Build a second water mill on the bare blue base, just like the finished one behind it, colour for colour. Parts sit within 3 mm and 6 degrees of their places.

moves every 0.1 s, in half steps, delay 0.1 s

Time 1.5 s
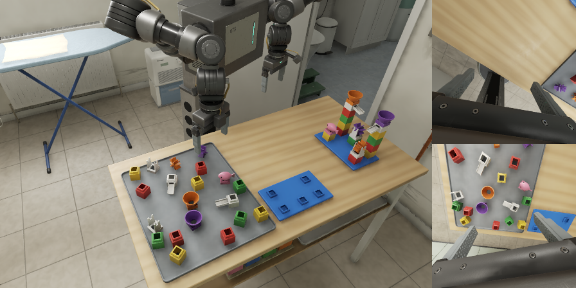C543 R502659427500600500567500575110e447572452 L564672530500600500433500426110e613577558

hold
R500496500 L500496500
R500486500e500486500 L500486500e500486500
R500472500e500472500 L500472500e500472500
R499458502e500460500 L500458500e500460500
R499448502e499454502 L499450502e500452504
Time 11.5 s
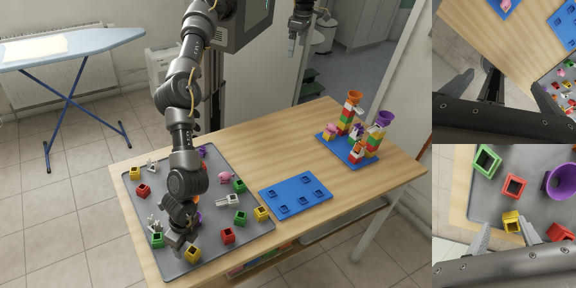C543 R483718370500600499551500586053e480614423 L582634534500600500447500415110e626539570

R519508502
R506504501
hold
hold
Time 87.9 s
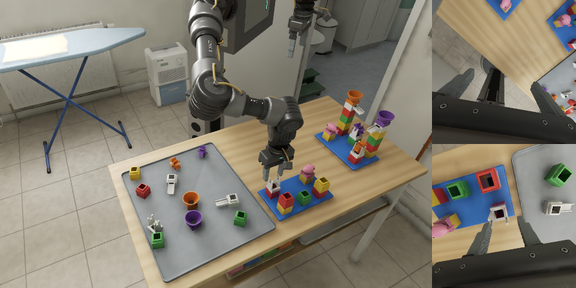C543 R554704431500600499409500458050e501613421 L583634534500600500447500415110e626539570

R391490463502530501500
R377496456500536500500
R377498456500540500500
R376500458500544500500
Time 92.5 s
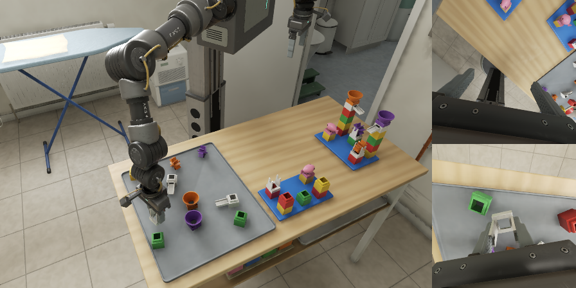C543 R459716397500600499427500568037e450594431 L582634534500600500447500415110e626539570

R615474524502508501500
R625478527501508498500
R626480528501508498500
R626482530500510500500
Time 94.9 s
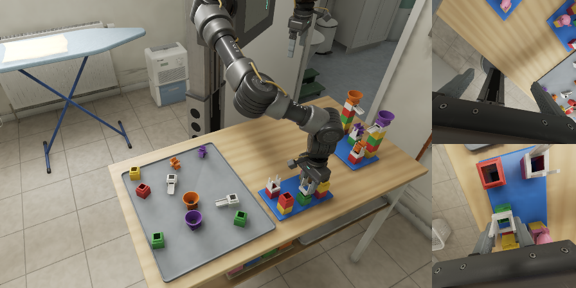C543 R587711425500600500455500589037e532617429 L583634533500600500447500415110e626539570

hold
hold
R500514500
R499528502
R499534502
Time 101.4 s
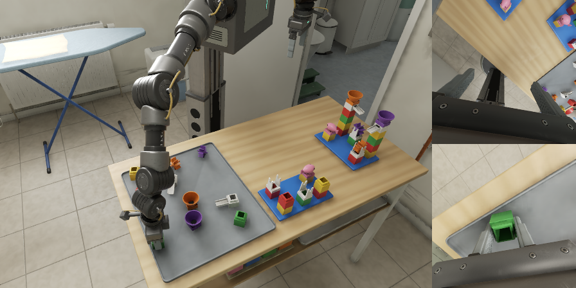C543 R458730382500600500483500599037e464615428 L582634533500600500447500415110e626539570

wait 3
R504480502
R511460505
R534444512500498500500
R561444521500496500500
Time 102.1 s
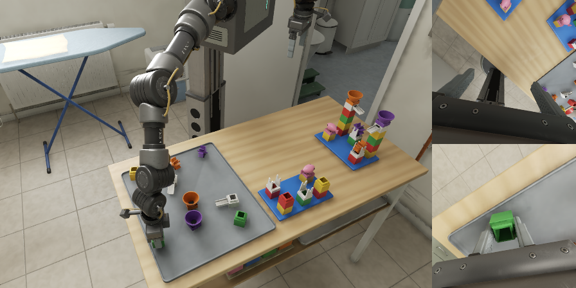C543 R459727382500600500483500599037e462611428 L582634533500600500447500415110e626539570

R589446527500494500500
R609450533500494500500
R622458537500492500500
R624464538500490500500
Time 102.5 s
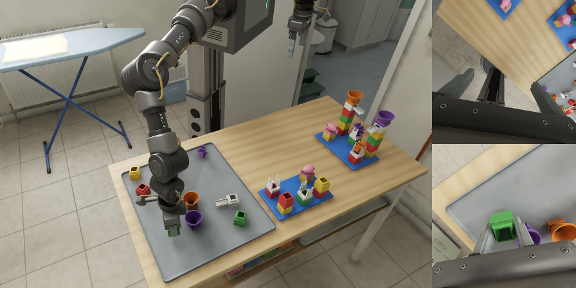C543 R475716387500600500480500598037e458601428 L582634534500600500447500415110e626539570

R625470540502488501500e534498485
R628470539502490501500
R626470539500490500500
R627474541500488500500
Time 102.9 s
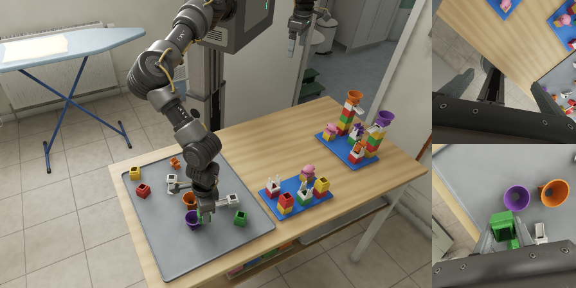C543 R499709394500600500473500596037e464600425 L582634533500600500447500415110e626539570

R626476539501488498500
R628478539503488499500
R628480539500488500500
R627484541500488500500
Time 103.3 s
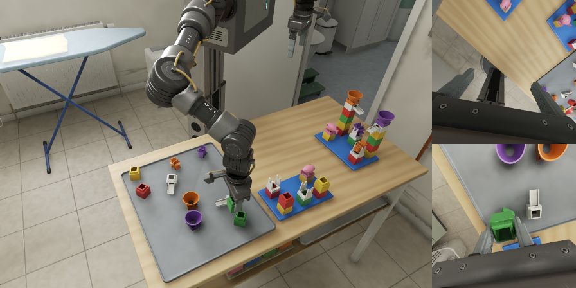C543 R524704402500600500465500594037e476604422 L582634533500600500447500415110e626539570

R627488541500490500500
R628490539500490500500
R621494539500492500500e610512502
R606498533500494500500
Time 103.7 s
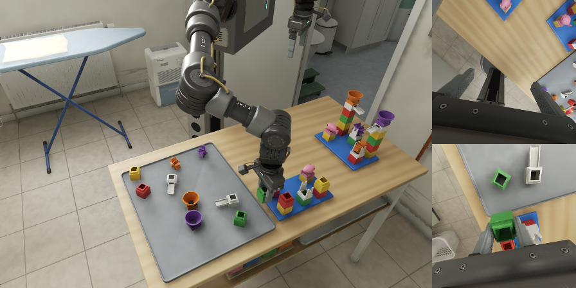C543 R546702409500600500459500591037e496608420 L582634533500600500447500415110e626539570

R579504525500496500500
R554508517
R527506509
hold
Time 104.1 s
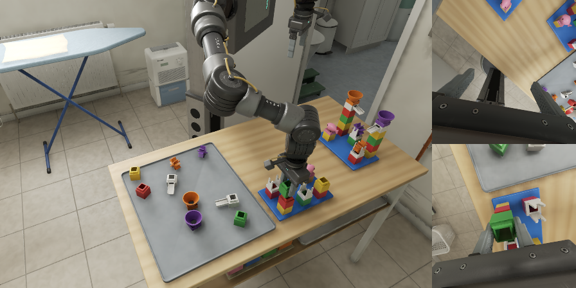C543 R566702415500600500455500590037e512610422 L583635534500600500447500415110e626539570

hold
hold
hold
R499514502500498500500
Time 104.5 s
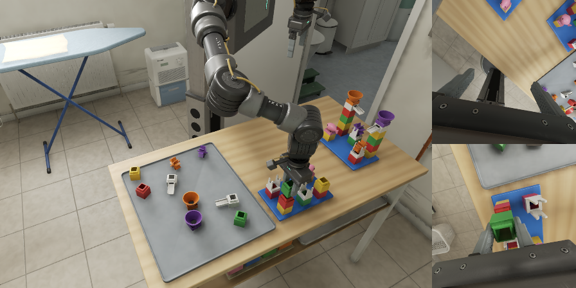C543 R568703416500600500455500590037e513610422 L582634533500600500447500415110e626539570

R497528501
R497532501
R498526499
R500522500
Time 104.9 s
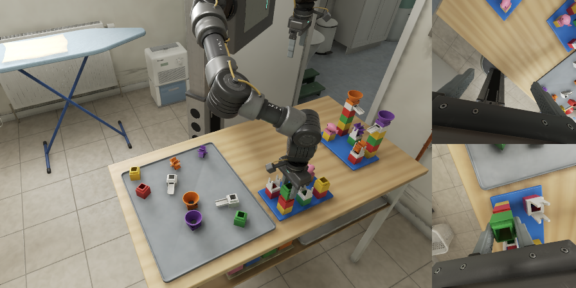C543 R567707416500600500455500589037e513612423 L583634533500600500447500415110e626539570

R500520500
R499520502
R499522502
hold
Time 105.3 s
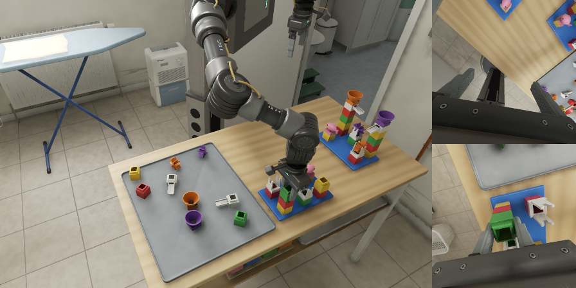C543 R568709416500600499455501589037e514614423 L582634534500600500447500415110e626539570

hold
hold
R497508501
R497502501500500500513
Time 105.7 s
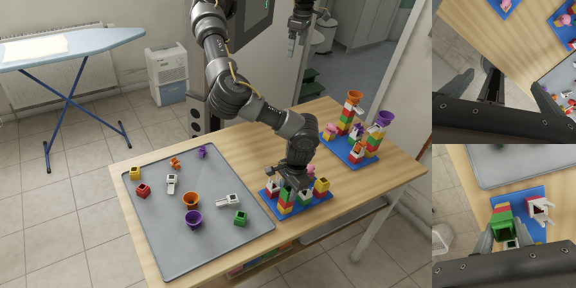C543 R568710416500600500455500589037e514614423 L582634534500600500447500415110e626539570

R498500499
hold
hold
R501494503
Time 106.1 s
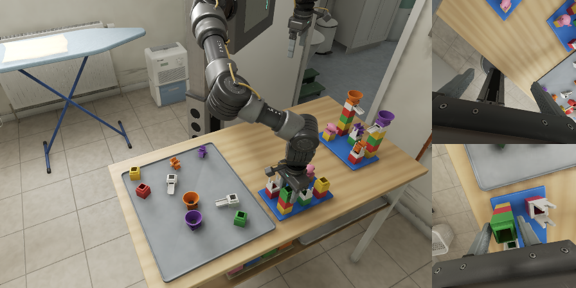C543 R567710415500600500455500589050e513614423 L583634533500600500447500415110e626539570

R501480503
R500462500
R492448498500496500500
R478446494502492501500
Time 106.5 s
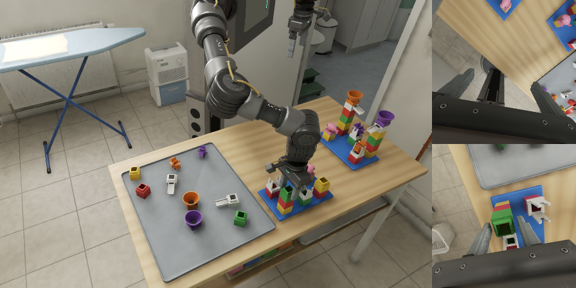C543 R567705415500600500455501589050e513612422 L583634533500600500447500415110e626539570

R457462488502482501500
R435488482500470500504
R416522475500454500500
R404546469500440500500
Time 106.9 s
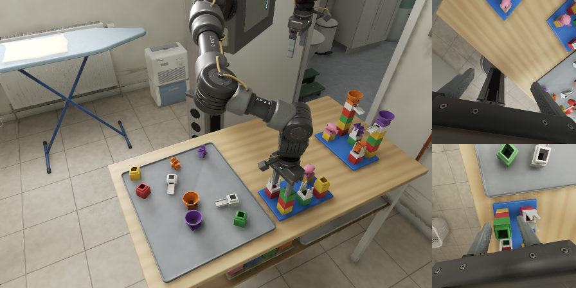C543 R558699413500600500441500581054e504607420 L583634534500600500447500415110e626539570

R396560467500434500500e431502500
R398562468500434500500
R405562472500442500500
R420556477500456500500
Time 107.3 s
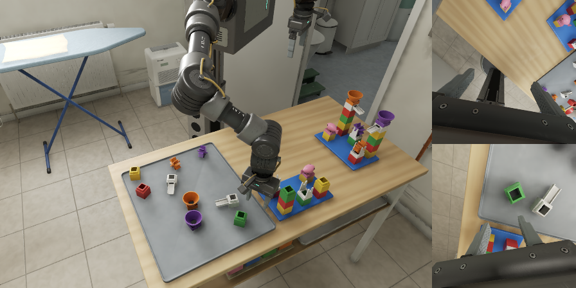C543 R538711406500600500413500549054e491608420 L582634533500600500447500415110e626539570

R440546482498470499500
R462534491498482499500
R482518496
R495506497500498500500
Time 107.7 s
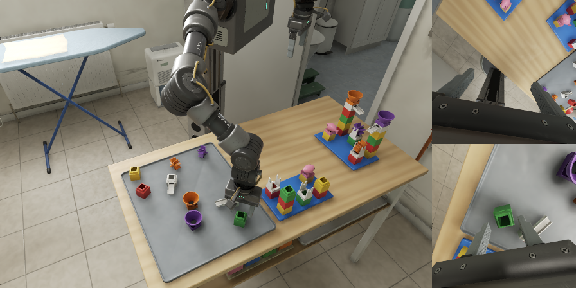C543 R527720403500600500405500531054e484610422 L582634533500600500447500415110e626539570

R500500500
hold
hold
hold
R502516501
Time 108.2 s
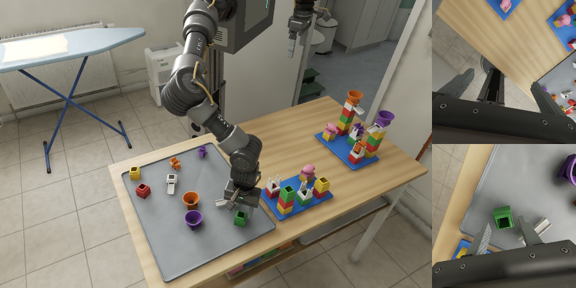C543 R527720403500600500405500531054e484610422 L583634534500600500447500415110e626539570

R504530502
R503538504
R502534501
R500532500
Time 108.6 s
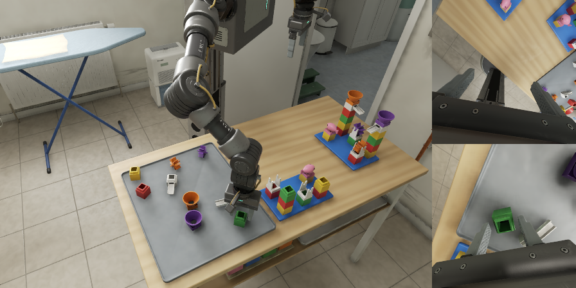C543 R528725403500600500405500531054e486613422 L582634533500600500447500415110e626539570

R500526500
R499516502
hold
hold
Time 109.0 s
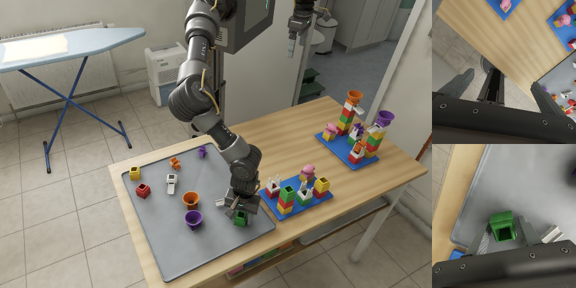C543 R527730404500600500405500531054e489616423 L582634533500600500447500415110e626539570

R500500500500498500475
hold
hold
hold
hold
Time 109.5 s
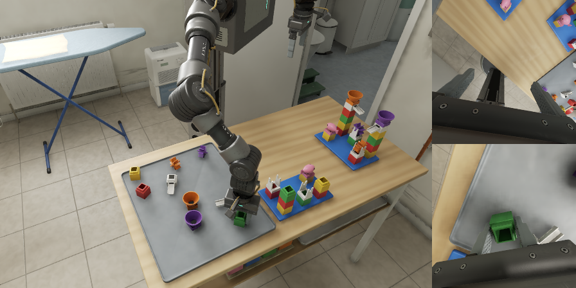C543 R527730403500600500405500530037e489616423 L582634533500600500447500415110e626539570

hold
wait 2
R503482504
R507462503
R524438510500496500500
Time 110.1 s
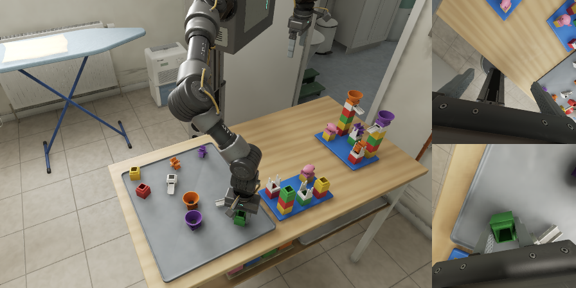C543 R528728404500600500405500530037e488616423 L582634533500600500447500415110e626539570

R540424517500492500500
R563414526500486500500
R576414530500482500500e532464489
R584416534501478503500e552466489
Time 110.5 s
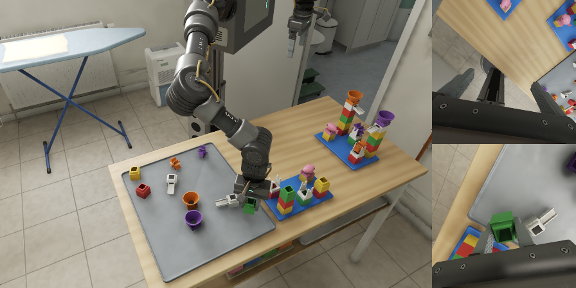C543 R535715406501600499403501525037e487609421 L582634533500600500447500415110e626539570

R585416532501476503500
R585424535502474501500
R587438536500470500500
R596460540500464500500
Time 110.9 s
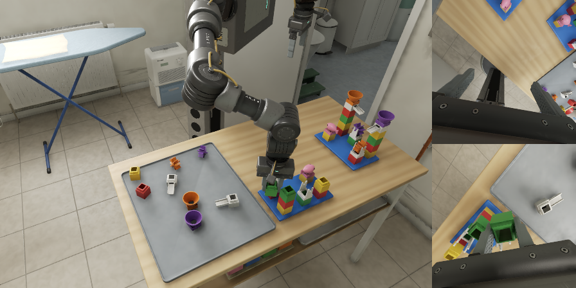C543 R551699413500600500400500510037e497603419 L583634533500600500447500415110e626539570

R608482543500460500500
R616502545500460500500
R614512544500462500500
R613520546500462500500
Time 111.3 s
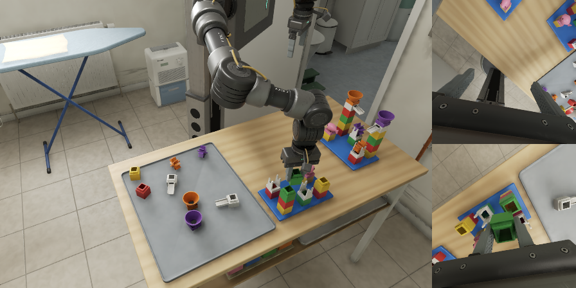C543 R574695422500600500402500481037e516603421 L582634533500600500447500415110e626539570

R612524545500464500500e614512544
R602528542498470499500e608512548
R588526534498478499500
R565524527499486497500
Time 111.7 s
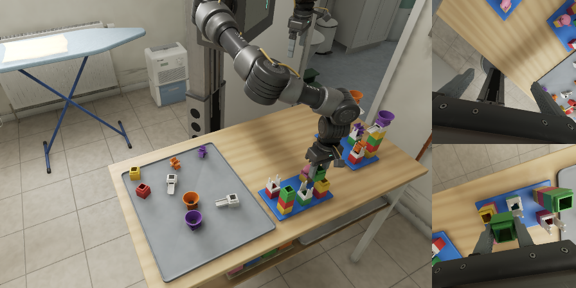C543 R596700430499600500409499459037e539606429 L583635533500600500447500415110e626539570

R542520518501492498500
R519512507
hold
R500500500
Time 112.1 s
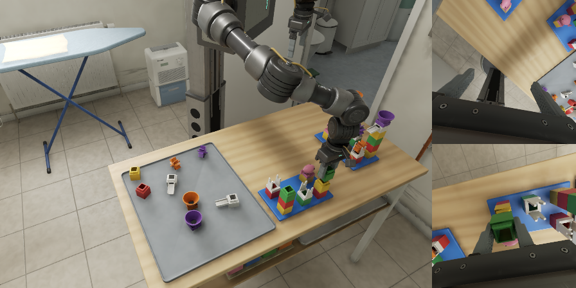C543 R603703433500600500411500454037e548608436 L583634534500600500447500415110e626539570

hold
hold
hold
R499512502
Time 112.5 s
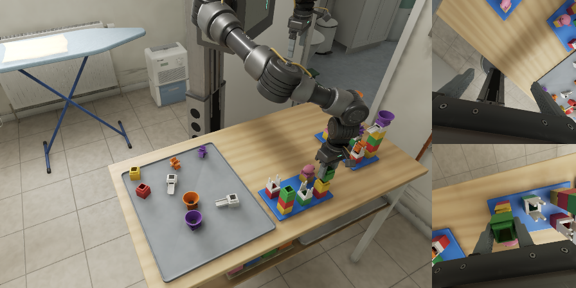C543 R603703433500600500411500454037e549608436 L583634534500600500447500415110e626539570

R499526502
R497532501
R500526500
R498522499
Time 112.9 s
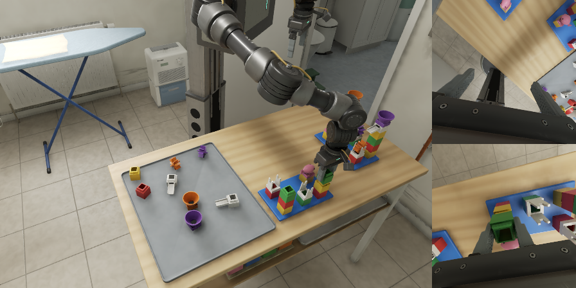C543 R603707434500600500411500454037e549611437 L582634533500600500447500415110e626539570

R497520501
R497520501
R498520499499500502500
hold
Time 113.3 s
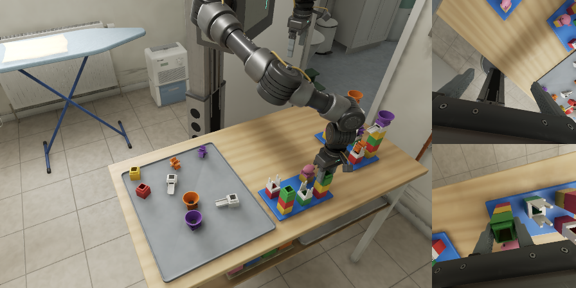C543 R603709434501600500411500454037e550612437 L582634534500600500447500415110e626539570

hold
hold
hold
R497506501
R497500501500500500513
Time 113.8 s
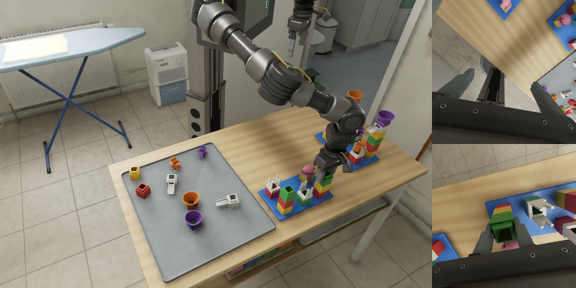C543 R603710434500600500411500454037e550613438 L582634534500600500447500415110e626539570

hold
hold
hold
R499494502
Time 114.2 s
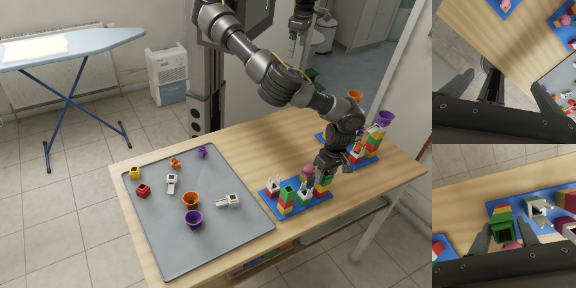C543 R603710433500600500411500454049e549612437 L583635533500600500447500415110e626539570

R500478500
R498460499
R488444503
R472440507
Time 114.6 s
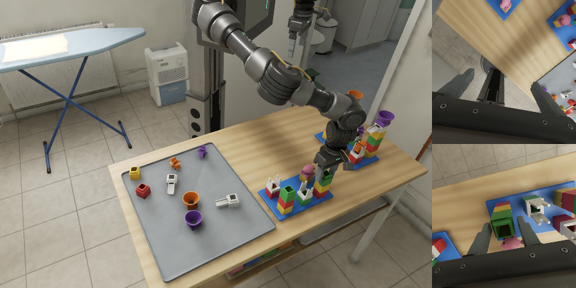C543 R603706434500600499411500455050e549610436 L583634534500600500447500415110e626539570

R442454514502498501500
R414476521502496501512
R391496527500496500500
R379506530500494500500e399498460
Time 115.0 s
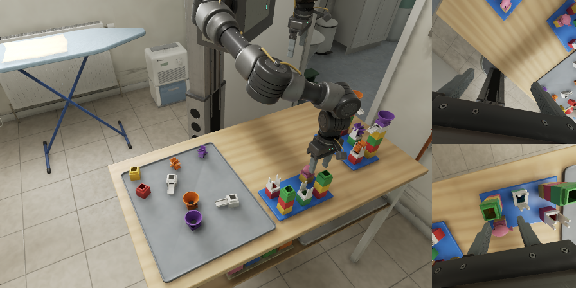C543 R593697436500600500412500453050e538605429 L583634534500600500447500415110e626539570

R372508531502494501500
R371510533502494501500
R370512535502492501500
R373510534502492501500
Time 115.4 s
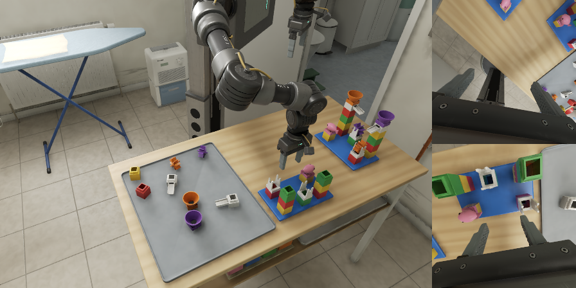C543 R568699442500600499413500450062e517605422 L582634533500600500447500415110e626539570

R371512533501492503500
R372514531499492502500
R372516531500492500500
R373516532502492501500e397492506
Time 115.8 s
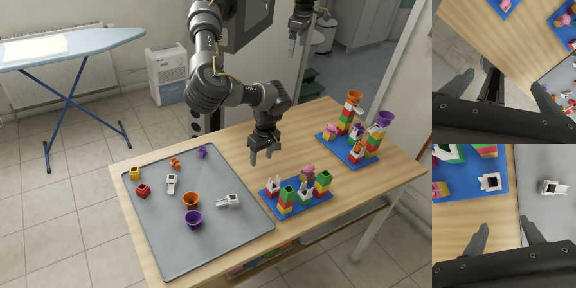C543 R543701448500600499416499445062e497606420 L582634533500600500447500415110e626539570

R371518533502492501500
R373520532500492500500
R373524532500492500500
R373526532500492500500
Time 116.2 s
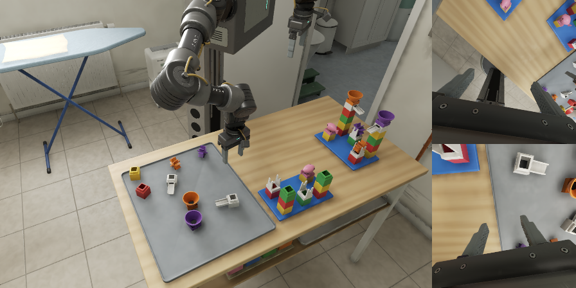C543 R518705455500600500419500441062e475605422 L582634533500600500447500415110e626539570

R374526530500494500500
R374526530500494500500
R376528531500494500500
R379530530500494500500
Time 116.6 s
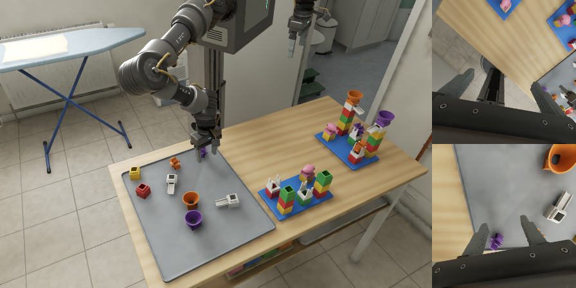C543 R493710461500600500422500437062e455600429 L582634533500600500447500415110e626539570

R387530527500494500500
R397526524
R423522516
R448516511501498498500
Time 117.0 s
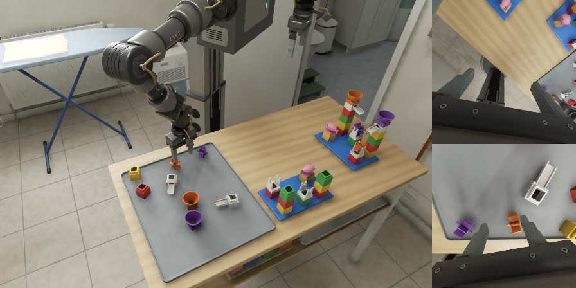C543 R470716467499600500425499434062e447595433 L582634534500600500447500415110e626539570

R477510507
hold
hold
hold
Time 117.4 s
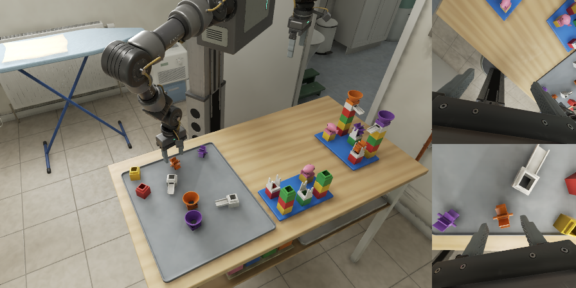C543 R463718468500600500425500434062e447596433 L582634533500600500447500415110e626539570

hold
hold
R502500501
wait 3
R502516501
R504534502
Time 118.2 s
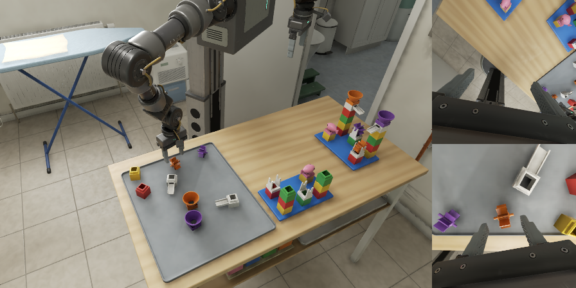C543 R463718468500600500425500434062e447596433 L582634533500600500447500415110e626539570

R502542501
R500540500
R500536500
R500530500
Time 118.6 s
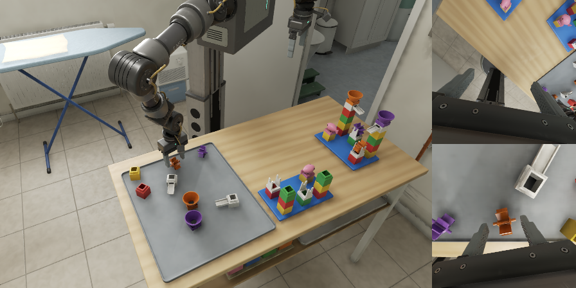C543 R464725468500600500425500434062e450603432 L582634533500600500447500415110e626539570

R502518501
hold
hold
R499500502500500500475
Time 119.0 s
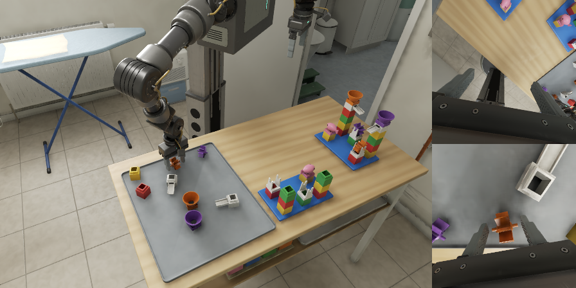C543 R464730468500600500425500434062e452607432 L582634533500600500447500415110e626539570

hold
hold
hold
hold
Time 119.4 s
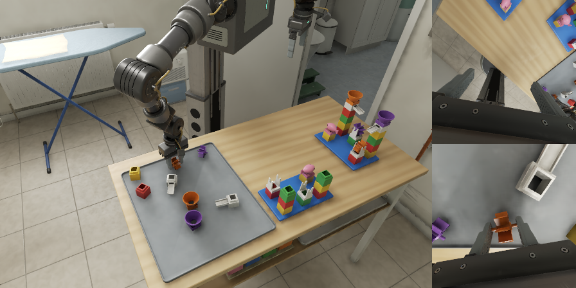C543 R464730468500600500425500434045e452607432 L582634533500600500447500415110e626539570

hold
R500500500500500500490
hold
R498500499
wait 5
R503480499
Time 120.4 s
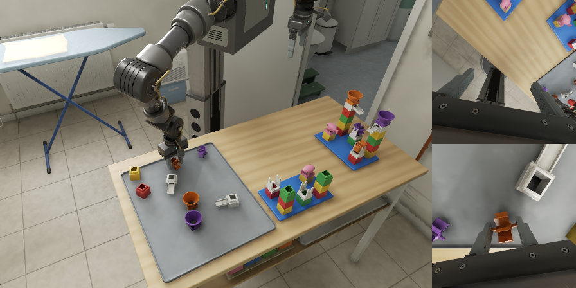C543 R464730468500600500425500434045e452607432 L582634533500600500447500415110e626539570

R511460496
R535446488498502499500
R562444477498504499500
R591448468500506500500
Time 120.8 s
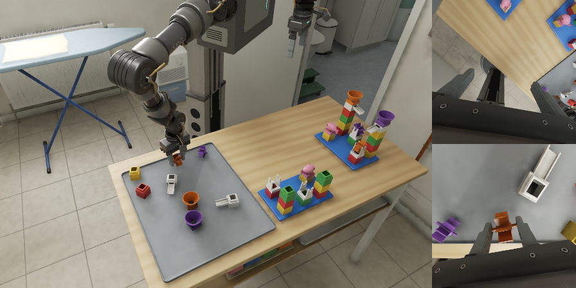C543 R468722467500600500425500434045e450601432 L582634533500600500447500415110e626539570

R610452460502506501500
R619456455502508501500
R620456454499508502500
R620460454499510502500
